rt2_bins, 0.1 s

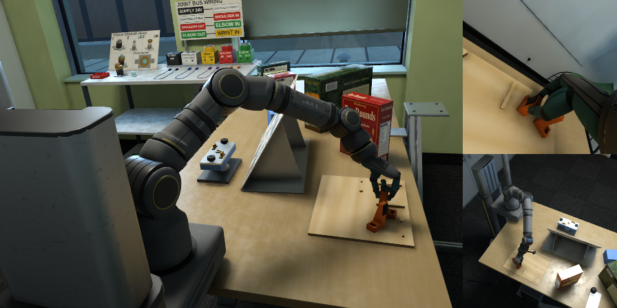R 396 -455 65, 1 0 -100, -31 -95 0, 5, tips 14 26 104, 14 50 105, 5 37 55. Base. Camera -480 -366 586, 86 30 -41, 29 -95 -9

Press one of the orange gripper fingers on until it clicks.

0 128 128 129 128 128 128 255 128 128 128 128 128 128 128 128 128 128 128 128
